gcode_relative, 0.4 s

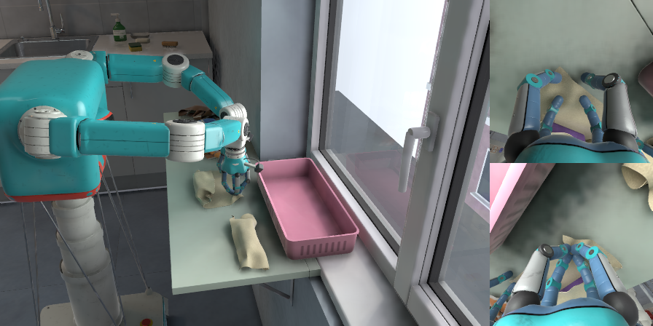R 514 -93 32, 0 0 -100, -100 0 0, 7, tips 0 -9 123, 7 0 123, 0 11 123, -6 0 124. L 530 59 12, -1 0 -100, 99 -11 -1, 43, tips 0 28 123, 28 0 123, 0 -28 123, -28 0 123. Base. Camera 335 -1285 768, 15 87 -47, 98 -18 -1

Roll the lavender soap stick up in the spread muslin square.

T1 G91 G1 X0.0 Y0.0 Z0.0 A0.0 B0.0 C0.0 S0.0
T2 G91 G1 X-0.5 Y-2.1 Z0.1 A0.0 B0.0 C0.0 S28.6
T2 M100 (thumb) 0.0 -5.2 0.0
T2 M100 (index) -5.8 0.0 -0.6
T2 M100 (middle) 0.0 5.8 0.0
T2 M100 (ring) 6.1 0.0 -0.5
